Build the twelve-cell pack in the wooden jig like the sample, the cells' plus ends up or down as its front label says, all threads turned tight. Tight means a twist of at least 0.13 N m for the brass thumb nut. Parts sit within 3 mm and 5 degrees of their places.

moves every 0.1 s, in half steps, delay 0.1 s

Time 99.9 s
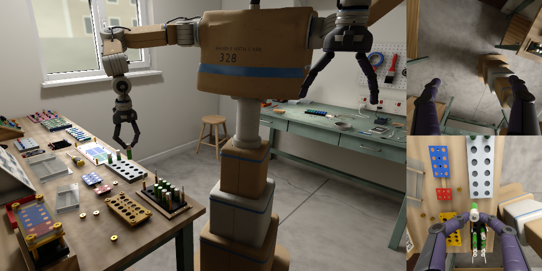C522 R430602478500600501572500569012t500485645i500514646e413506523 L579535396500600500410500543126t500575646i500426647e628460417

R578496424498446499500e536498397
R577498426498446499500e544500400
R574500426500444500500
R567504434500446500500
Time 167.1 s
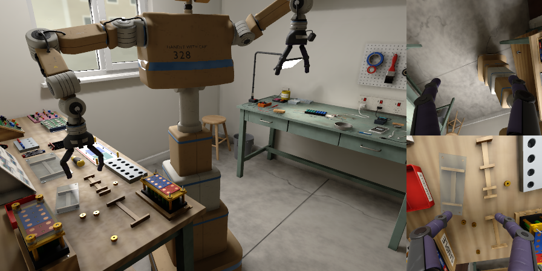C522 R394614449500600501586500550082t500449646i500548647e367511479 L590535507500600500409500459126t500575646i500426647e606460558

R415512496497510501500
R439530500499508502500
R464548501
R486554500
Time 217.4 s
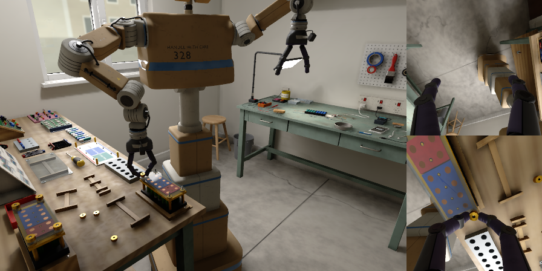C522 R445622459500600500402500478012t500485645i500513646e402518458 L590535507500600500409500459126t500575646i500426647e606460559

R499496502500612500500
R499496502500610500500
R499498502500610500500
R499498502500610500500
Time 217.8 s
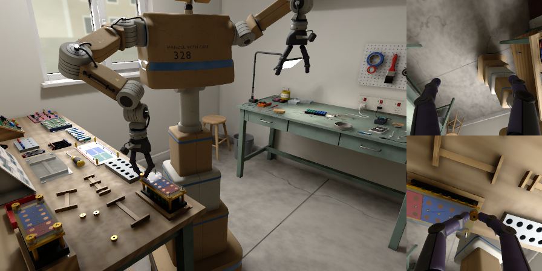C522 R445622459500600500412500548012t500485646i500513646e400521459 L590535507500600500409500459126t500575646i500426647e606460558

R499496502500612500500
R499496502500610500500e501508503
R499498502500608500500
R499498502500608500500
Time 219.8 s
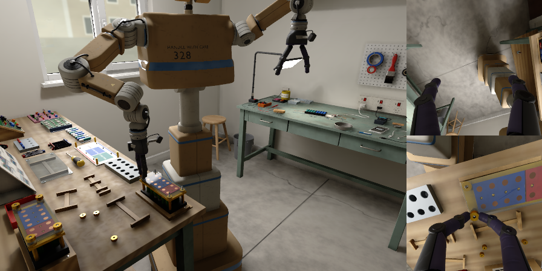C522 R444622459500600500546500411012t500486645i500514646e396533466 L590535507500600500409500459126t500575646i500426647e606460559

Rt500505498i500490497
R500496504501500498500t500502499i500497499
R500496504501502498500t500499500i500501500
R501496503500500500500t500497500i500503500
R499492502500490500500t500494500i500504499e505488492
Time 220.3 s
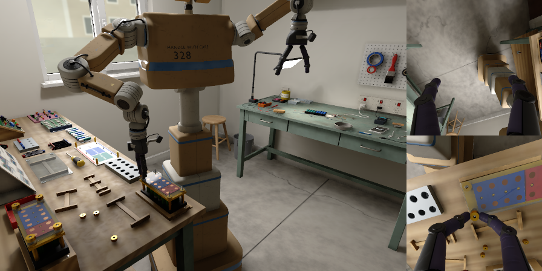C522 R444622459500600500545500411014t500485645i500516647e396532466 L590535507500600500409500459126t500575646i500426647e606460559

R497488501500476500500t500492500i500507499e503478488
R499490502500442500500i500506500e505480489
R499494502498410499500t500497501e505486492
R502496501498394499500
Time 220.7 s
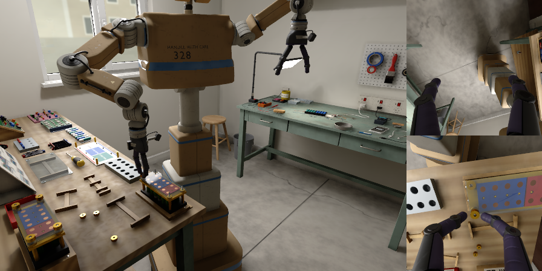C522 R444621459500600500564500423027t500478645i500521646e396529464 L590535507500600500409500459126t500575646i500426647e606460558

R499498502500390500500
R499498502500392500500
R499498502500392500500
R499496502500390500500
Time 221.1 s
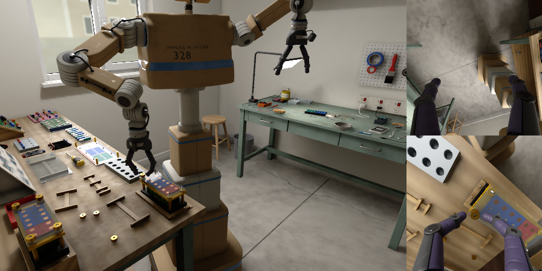C522 R444621459500600500600500491029t500477646i500523646e397527463 L590535507500600500409500459126t500575646i500426647e606460558

R499498502500392500500e511484490
R499498502498392499500
R499496502498390499500
R499496502499392502500
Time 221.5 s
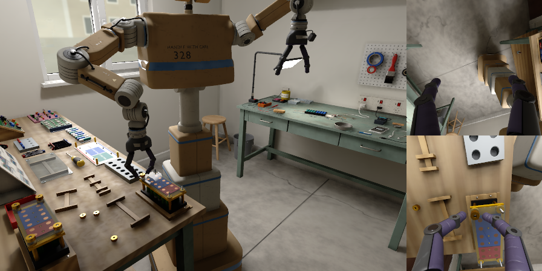C522 R444621459501600500575499566029t500477646i500523646e398524462 L590535507500600500409500459126t500575646i500426647e606460558

R501496503499390502500
R501498503500390500500
R501498503500390500500
R499498502500390500500
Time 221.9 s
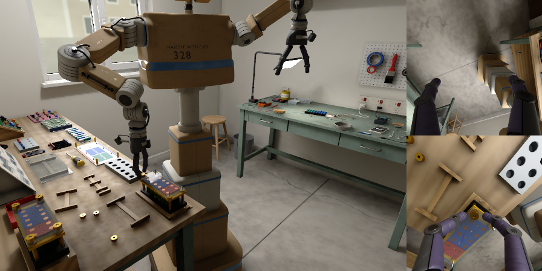C522 R444621459500600500504500600029t500477646i500523646e399522461 L590535507500600500409500459126t500575646i500426647e606460558

R499498502500392500500
R499496502498392499500
R499496502498392499500
R499498502500394500500
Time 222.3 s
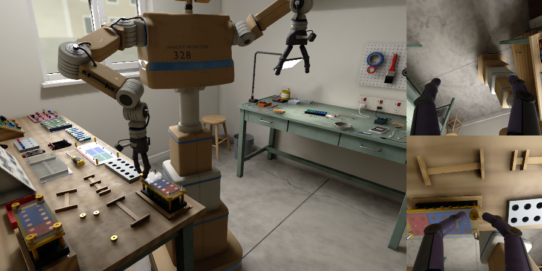C522 R444621459500600500430500571029t500477646i500523646e400520460 L590535507500600500409500459126t500575646i500426647e606460558

R499498502500390500500
R501496503500390500500e513484491
R501496503500392500500
R499498502500392500500
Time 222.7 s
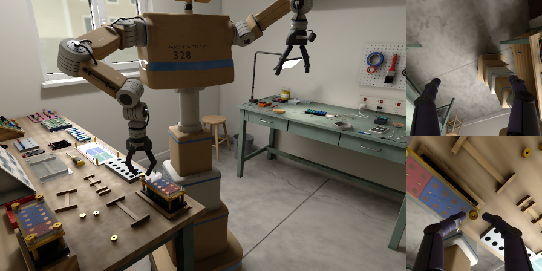C522 R444621459500600500400500498029t500477646i500523646e401518458 L590535507500600500409500459126t500575646i500426647e606460558

R499500502500392500500
R499500502498392499500
R498500503500398500500e514484492
R499500502500420500500
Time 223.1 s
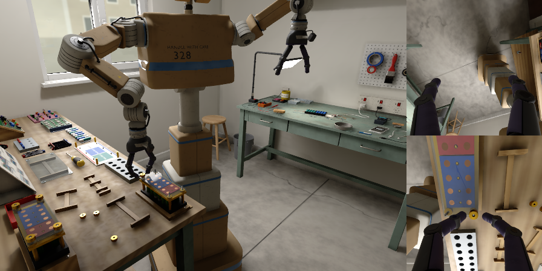C522 R444621459500600500432500427029t500477646i500523646e403515457 L590535507500600500409500459126t500575646i500426647e606460558

R499500502500450500500
R499498502500476500500
hold
hold
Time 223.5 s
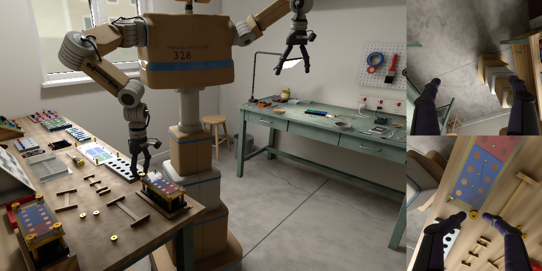C522 R444622459500600500468500405029t500477646i500523646e405513456 L590535507500600500409500459126t500575646i500426647e606460558

R501500503500500500500t500506500i500496500
R501502503500498500500
R501500503500496500500t500506500i500496500
R501498503500496500500t500504500i500496500
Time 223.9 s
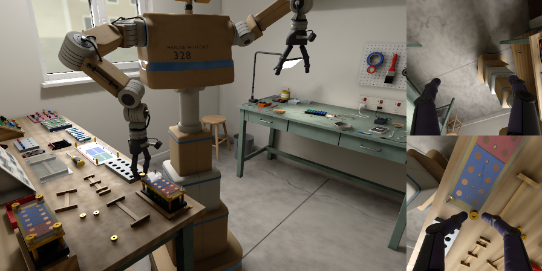C522 R444622459500600500468500405025t500480646i500522646e405514456 L590535507500600500409500459126t500575646i500426647e606460559

Ri500496500
R499498502498498499500i500496500
Rt500503499i500497499
R499498502500508500500t500506497i500494497
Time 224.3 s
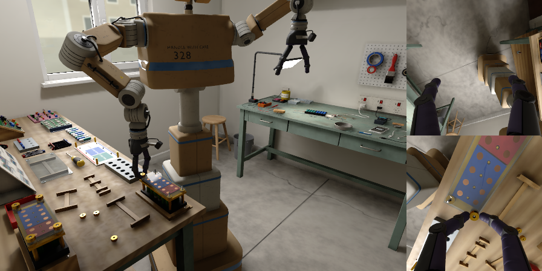C522 R445622459500600500471500404016t500484647i500516646e406514456 L590535507500600500409500459126t500575646i500426647e606460558

R499498502500548500500t500509496i500490496
R499496502500588500500
R499496502500606500500t500509497i500490496
R497496501500610500500
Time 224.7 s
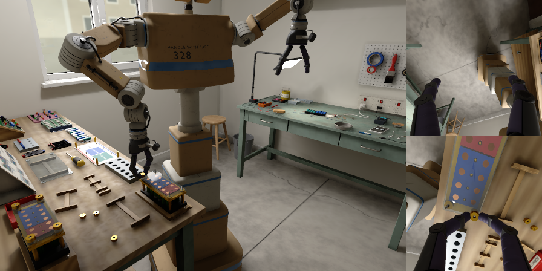C522 R445622459500600500441500419012t500486645i500515645e404515457 L591535507500600500409500459126t500575646i500426647e606460558

R497496501500610500500
R499498502500610500500i500491497e495510504
R499498502500610500500
R497496501500612500500
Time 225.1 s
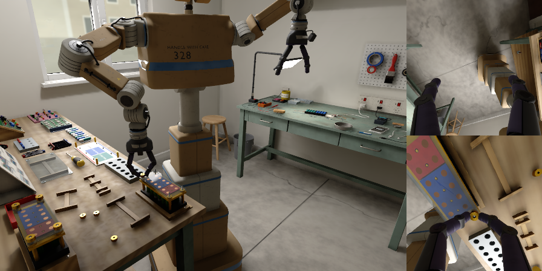C522 R445622459500600500401500488012t500486646i500515645e402518458 L591535507500600500409500459126t500575646i500426647e606460559

R496496502500612500500
R498498503500612500500
R498498503500610500500
R498496503500612500500e501508503
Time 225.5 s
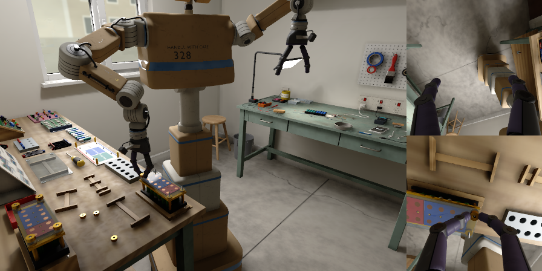C522 R445622459501600500424501565012t500486646i500515646e400521460 L591535507500600500409500459126t500575646i500426647e606460559

R498498503502612501500
R498498503502610501500
R498496503500610500500
R498498503500608500500
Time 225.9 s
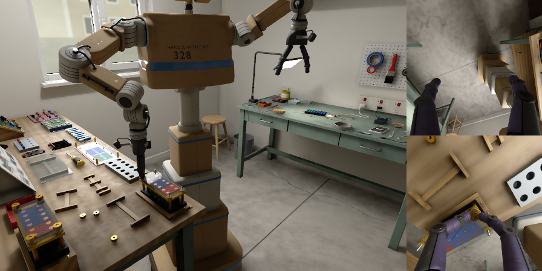C522 R445622459500600500497500600012t500486646i500515646e399524461 L591535507500600500409500459126t500575646i500426647e606460559

R498498503500610500500
R500496504500610500500
R500498504500612500500e501508503
R500498504500610500500
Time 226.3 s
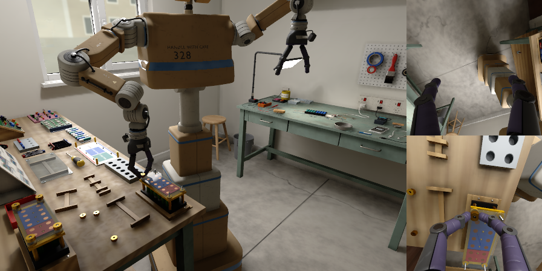C522 R444622459500600500571500571012t500486646i500515646e397527463 L590535507500600500409500459126t500575646i500426647e606460559

R501496503501608498500
R501496503501610498500
R500498504500610500500
R501498503500612500500
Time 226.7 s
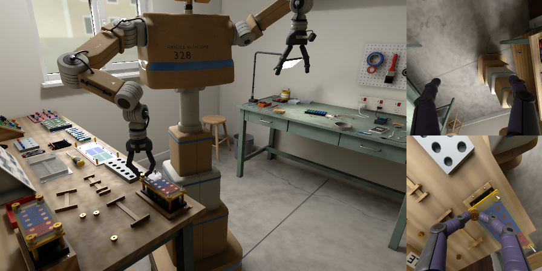C522 R444622459500600500600500497012t500486646i500515646e397529464 L590535507500600500409500459126t500575646i500426647e606460559

R501496503500612500500
R501496503500608500500e502504501
R501498503500580500500
R501498503500548500500
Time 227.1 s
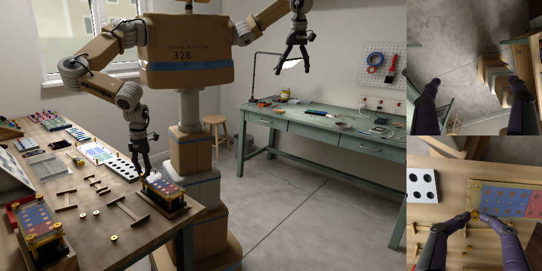C522 R444622459500600500566500424012t500487646i500515646e396531465 L590535507500600500409500459126t500575646i500426647e606460558

R499496502500524500500
hold
hold
R502498501500502500500t500506498i500492497
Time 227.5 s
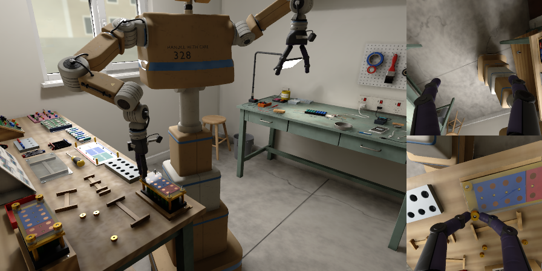C522 R444622459500600500547500412012t500487646i500515646e396532465 L590535507500600500409500459126t500575646i500426647e606460558

Rt500502499i500497499
R499496502498502499500t500499500i500501500
R499496502t500497500i500504500
R499492502500492500500t500495500i500505500e501490494
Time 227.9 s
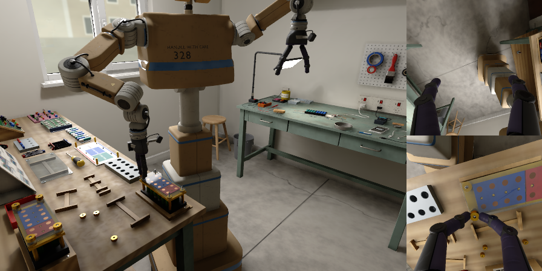C522 R444622459500600500546500411014t500485646i500516646e396532466 L590535507500600500409500459126t500575646i500426647e606460558

R497488501500476500500t500491499i500508500e505480489
R497490501500442500500t500493500i500505501e505480489
R499494502500408500500
R498496503500394500500
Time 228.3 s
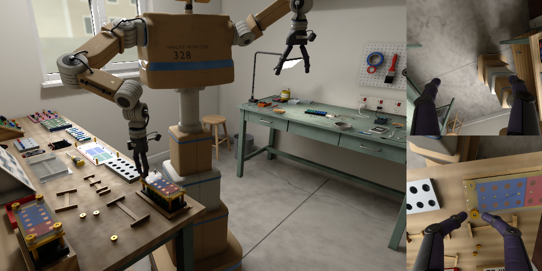C522 R444621459500600500564500423028t500477646i500522646e396529464 L590535507500600500409500459126t500575646i500426647e606460558

R499496502500392500500
R499498502500394500500
R499498502500392500500
R499498502500390500500e508486491
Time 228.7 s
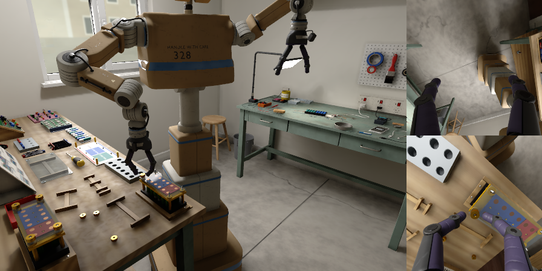C522 R444621459500600500600500491030t500476646i500523647e397527463 L590535507500600500409500459126t500575646i500426647e606460558

R501498503500392500500
R501496503498392499500
R499496502498392499500
R499498502499392502500
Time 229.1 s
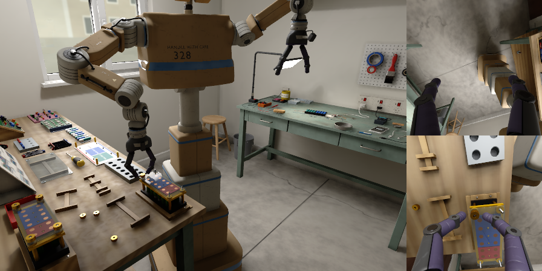C522 R444621459501600500575499567030t500476646i500523647e398524462 L590535507500600500409500459126t500575646i500426647e606460558

R499498502499392502500
R499498502500390500500
R501496503500390500500
R501496503500392500500
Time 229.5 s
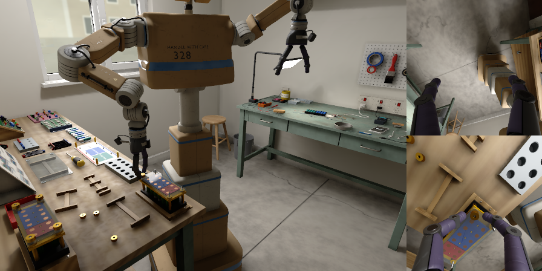C522 R444621459500600500504500600030t500476646i500523647e399523461 L590535507500600500409500459126t500575646i500426647e606460558

R498498503500394500500
R499498502498392499500
R499498502498392499500e510484492
R499496502500392500500
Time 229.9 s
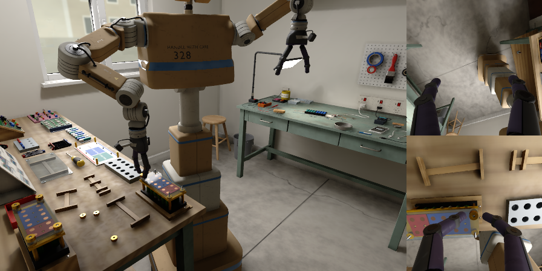C522 R444621459500600500430500572030t500476646i500523647e400521460 L590535507500600500409500459126t500575646i500426647e606460558

R499496502500392500500
R501498503500392500500
R499498502500392500500
R499498502500390500500
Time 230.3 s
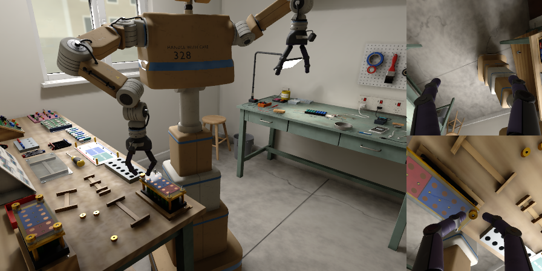C522 R444621459500600500400500499030t500476646i500523647e401517458 L590535507500600500409500459126t500575646i500426647e606460558

R499498502500394500500
R499500502500392500500e517484492
R499500502500398500500
R501498503500424500500
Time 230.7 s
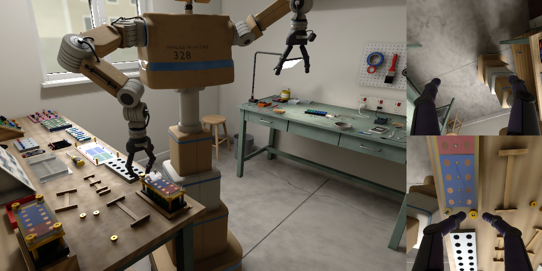C522 R444621459500600500432500426030t500476646i500523647e404515457 L590535507500600500409500459126t500575646i500426647e606460558

R499498502500450500500
R499500502500476500500
hold
hold
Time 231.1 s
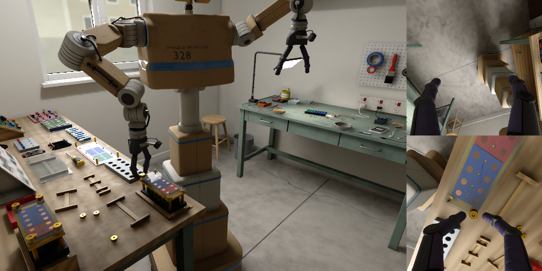C522 R444622459500600500468500405030t500476646i500523647e405513456 L590535507500600500409500459126t500575646i500426647e606460559

R499496502498500499500
hold
R499498502500500500500
hold
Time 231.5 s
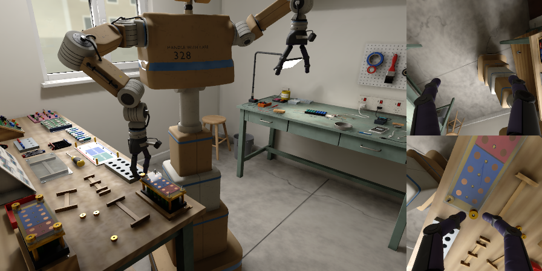C522 R444622459500600500468500405030t500476646i500523647e405513456 L590535507500600500409500459126t500575646i500426647e606460559

hold
R501498503500498500500t500505500i500494500
R502500504
R501500503500496500500t500505500
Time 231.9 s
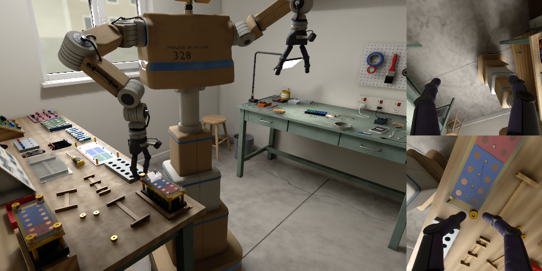C522 R444622459500600500468500405029t500477646i500522647e405513456 L590535507500600500409500459126t500575646i500426647e606460559

Rt500505500i500495500
R499498502500498500500t500502500i500496499
R501498503500498500500t500506498i500490497
Rt500502499i500496499
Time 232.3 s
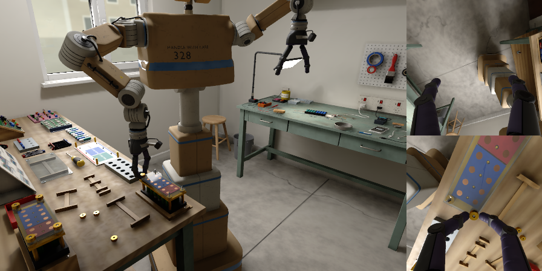C522 R444622459500600500470500404016t500483646i500516647e406514456 L590535507500600500409500459126t500575646i500426647e606460559

R499498502500508500500t500507497i500490496
R499498502500548500500t500511496i500484493
R498496503500588500500t500512495i500482492
R499496502498606499500
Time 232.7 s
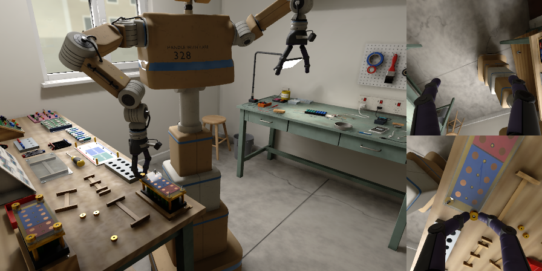C522 R444622459500600500457500410012t500485645i500513646e405514456 L590535507500600500409500459126t500575646i500426647e606460559

R499498502498610499500t500512495
R499496502500612500500e495510504
R499496502500612500500
R499496502500612500500
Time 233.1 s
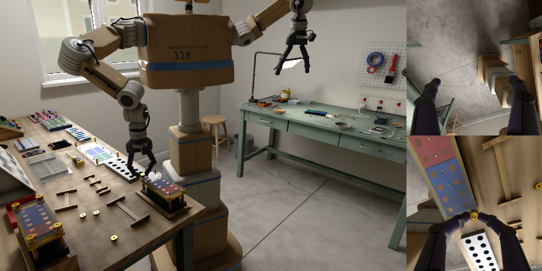C522 R444622459500600500405500469011t500485645i500513646e403517458 L590535507500600500409500459126t500575646i500426647e606460559

R499496502500610500500
R499498502500612500500
R499496502500612500500
R499496502500612500500
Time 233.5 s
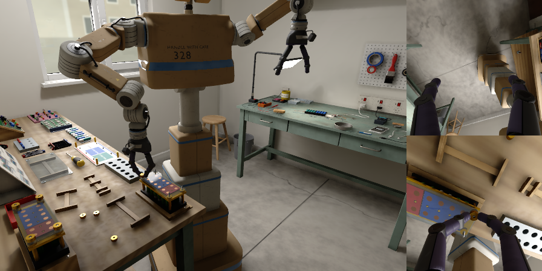C522 R444622459500600500413500549011t500485645i500513646e400521459 L590535507500600500409500459126t500575646i500426647e606460558

R499498502500612500500e501508503
R499496502500612500500
R499496502500614500500
R499498502500612500500
